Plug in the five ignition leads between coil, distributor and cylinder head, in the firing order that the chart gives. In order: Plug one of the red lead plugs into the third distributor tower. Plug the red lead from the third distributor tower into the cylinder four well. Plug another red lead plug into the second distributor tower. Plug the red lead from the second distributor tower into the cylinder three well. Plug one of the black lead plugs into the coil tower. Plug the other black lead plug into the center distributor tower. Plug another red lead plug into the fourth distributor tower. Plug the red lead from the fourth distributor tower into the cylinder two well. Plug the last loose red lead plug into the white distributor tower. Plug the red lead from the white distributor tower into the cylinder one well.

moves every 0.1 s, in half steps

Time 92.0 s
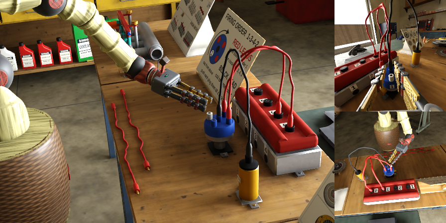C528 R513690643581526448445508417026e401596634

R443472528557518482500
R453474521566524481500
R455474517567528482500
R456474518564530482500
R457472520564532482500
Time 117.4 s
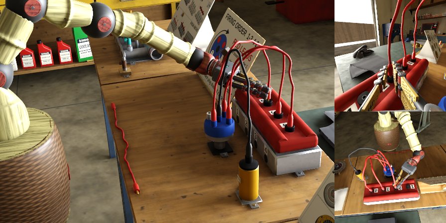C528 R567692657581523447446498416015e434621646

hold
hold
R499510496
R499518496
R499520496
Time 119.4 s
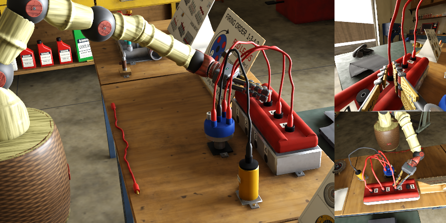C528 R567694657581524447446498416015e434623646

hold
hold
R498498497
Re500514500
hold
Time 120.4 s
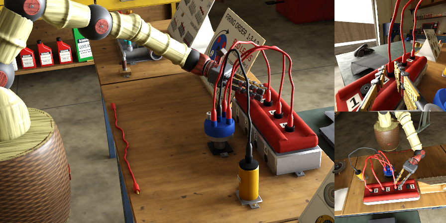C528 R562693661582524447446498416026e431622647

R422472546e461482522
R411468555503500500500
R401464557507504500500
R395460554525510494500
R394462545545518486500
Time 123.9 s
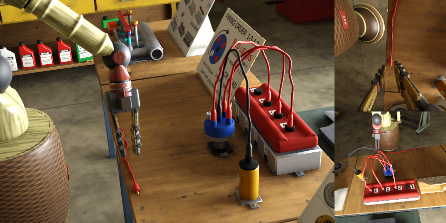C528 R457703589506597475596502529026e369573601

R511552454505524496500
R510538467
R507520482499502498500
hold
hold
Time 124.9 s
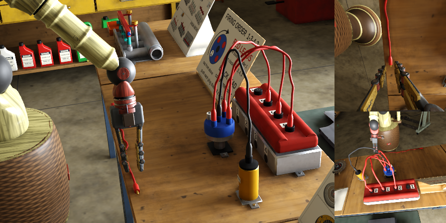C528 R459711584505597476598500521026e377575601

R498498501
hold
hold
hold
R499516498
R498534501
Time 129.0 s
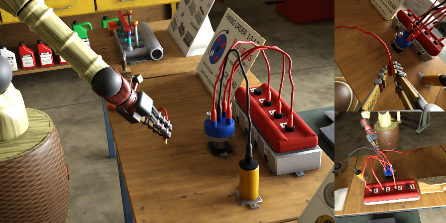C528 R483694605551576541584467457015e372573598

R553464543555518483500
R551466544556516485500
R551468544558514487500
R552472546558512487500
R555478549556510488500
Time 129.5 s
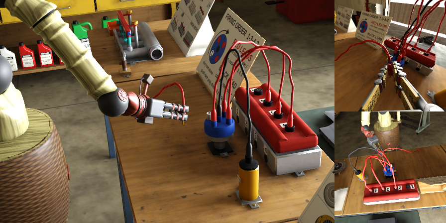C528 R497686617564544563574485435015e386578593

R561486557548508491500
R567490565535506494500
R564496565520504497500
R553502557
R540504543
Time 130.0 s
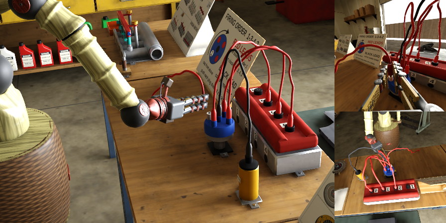C528 R513685632568524569571501430015e402586594

R527504530
R514500515
hold
R498496501
Re574458492
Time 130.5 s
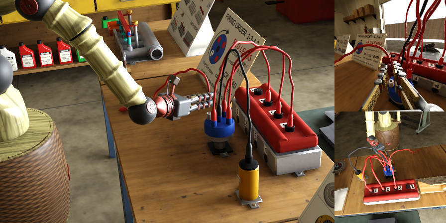C528 R517686636568524569571500430015e404588596

hold
R499498498
hold
hold
R499504498
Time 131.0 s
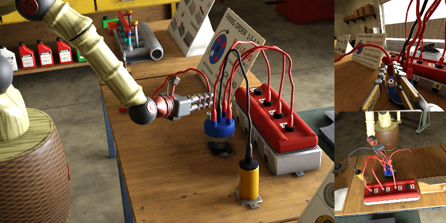C528 R517686636568524569571500430015e404588596

R499514498
R499516498
R499512498
R497508500
R496506501
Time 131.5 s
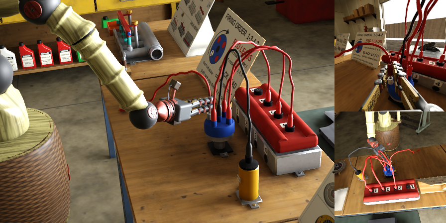C528 R517690636568524569571500430015e406591595

R497506500
R497506500
R499508498
R499508498
Re558478494
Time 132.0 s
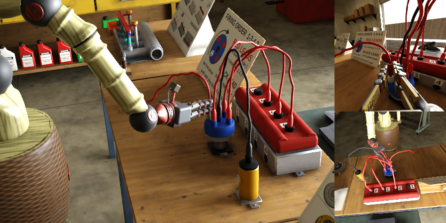C528 R517692636568523569571501430015e408592595

hold
Re548478497
hold
R497500500
R497506500
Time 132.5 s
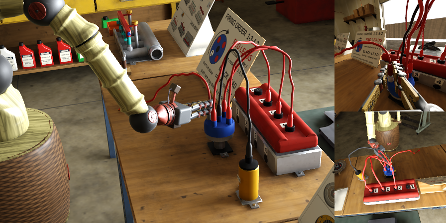C528 R517692636568524569571501430015e409591595

R497514500
R497520500
R498524501
R498528501
R498524501
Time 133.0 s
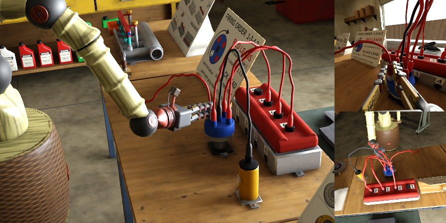C528 R517694636568521570571500430015e411594595

R497524500
hold
R497514500
R497504500
R497498500
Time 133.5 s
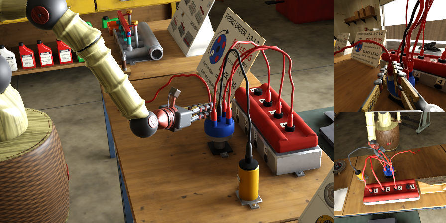C528 R517695636568522570571500430015e411594595

R496492498
R496492498
hold
R496492498
hold
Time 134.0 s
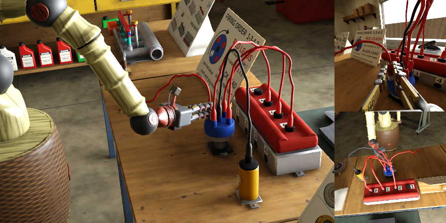C528 R517695636568524569571501430015e410592595

hold
hold
R496494498500500500510
R496494498500500500508e516498498
Re513498498
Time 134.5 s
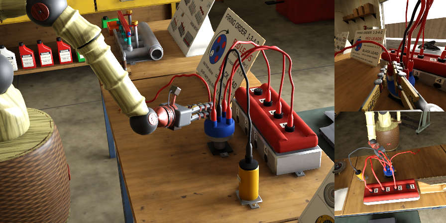C528 R517695637569524569571500429015e410592595

hold
hold
hold
hold
hold
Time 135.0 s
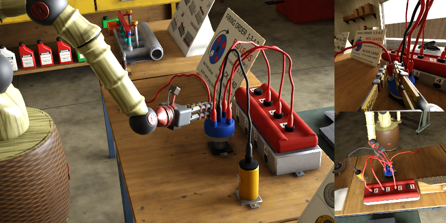C528 R517694636568524569571500429023e411591595

hold
R500496500
R500492500
R497492500
Re516498501
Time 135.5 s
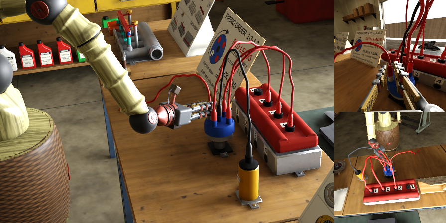C528 R517694636568524569571500429023e411591595

hold
R499496498502500499476
hold
hold
hold
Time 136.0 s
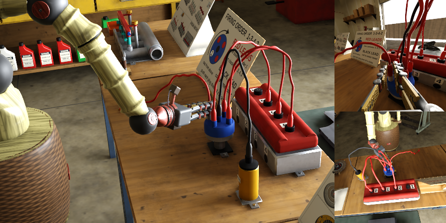C528 R517693636568523569571501430017e412591595

hold
hold
hold
hold
hold
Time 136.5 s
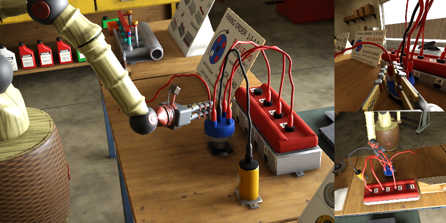C528 R517693636568523569571501430015e412591595

hold
hold
hold
R497496500
hold
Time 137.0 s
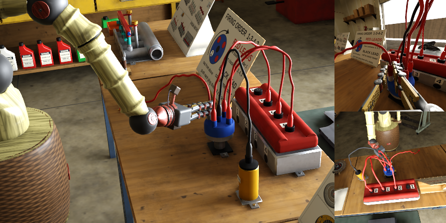C528 R517693636568523569571500429015e411591595

hold
R497498500
R497500500
R497506500
R497512500
R497518500498500501500
R497522500
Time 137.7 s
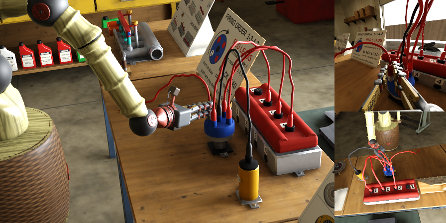C528 R517694636569521569571500430015e412592594

hold
hold
R497514502
R497504502
R497498502
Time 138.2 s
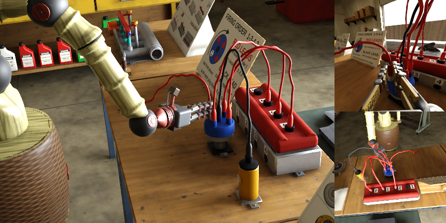C528 R517694636569522569571500430015e412592595

R496494501
R497492500
hold
hold
R497496500
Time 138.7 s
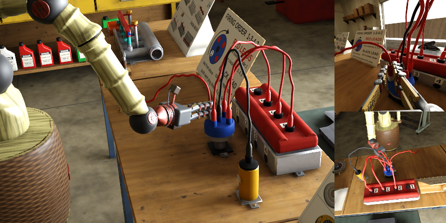C528 R517694636568524569571500429015e411590595

R497498500500500500511
hold
Re517500500
hold
hold
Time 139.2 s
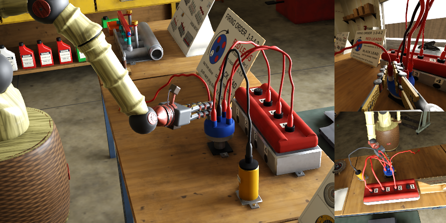C528 R517694636569524569571500429020e412590595

hold
hold
hold
hold
R495496496
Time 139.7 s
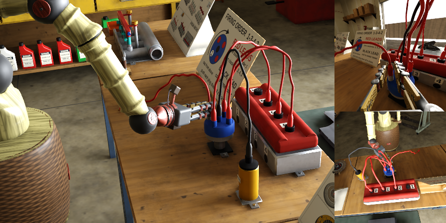C528 R517694636568524569571500429026e412590595

R480490483
R462484466499498498500
R442476453494496495500
R428470451486492491500
R418464461470482480500
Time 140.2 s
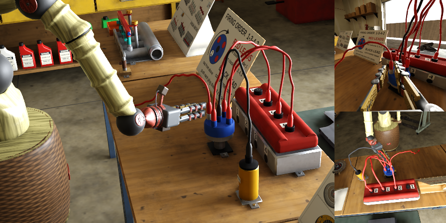C528 R506690628568525569572495431026e405584591

R416460475454472469500
R422462486448466464500
R430466493448462464500
R435468497450458463500
R436468498451456465500
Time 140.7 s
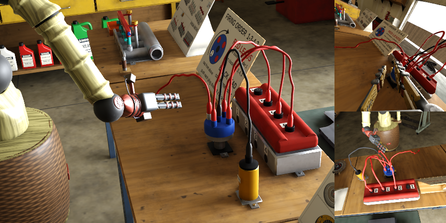C528 R487681624557537573578448465026e387574592

R434468502454454465500
R435470507455452464500
R435474514458450464500
R437480523459448466500
R440486533462446466500
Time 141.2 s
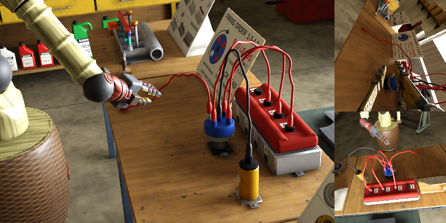C528 R471675626541550576560422520026e373567597

R443490541465442466500
R449494546466440468500
R456500551467440470500
R461504555470440470500
R463506558473438470500
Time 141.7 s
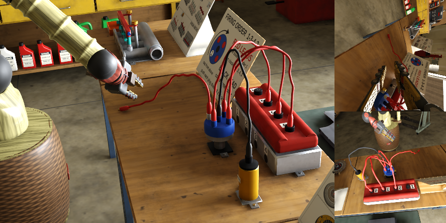C528 R459675638518565574515424563026e366566600

R469508558474436472500
R473512560474436472500
R476514561475436474500
R477512560478436474500
R477510560479434476500
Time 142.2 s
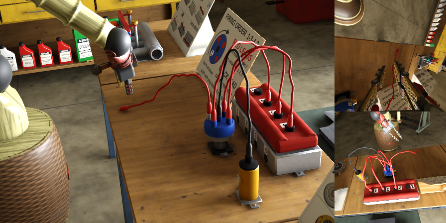C528 R452679654497579561459443571026e369566602

R476510558480434477500
R476512558480436477500
R478512557482436476500
R478512557483434478500
R477512555483434478500
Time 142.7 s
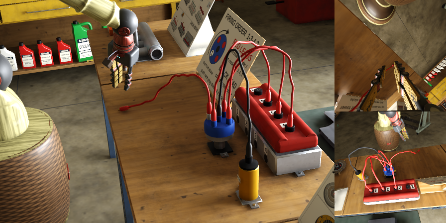C528 R447683670484591539415468541026e376566607

R475512556483434478500
R476514558483434478500
R476516558484434479500
R478518557486432478500
R480520553487432480500
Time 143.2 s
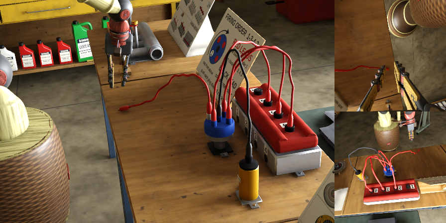C528 R441688685487598515401488487026e381567617

R481522552487434480500
R483526550487434480500
R484528552487432480500
R487534552488432481500
R490540553488434481500
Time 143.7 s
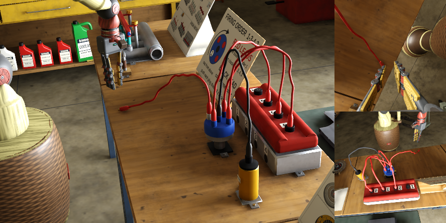C528 R437696700501600497425499434026e383571630

R494550552491438484500
R499556551493448488500
R503552540496466491500
R503540528499484496500
R502520513
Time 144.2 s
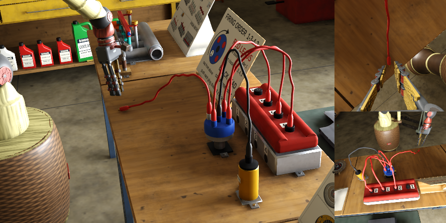C528 R437709712512599492456499410026e386579643

R500506500
R499496496
hold
hold
R499498498
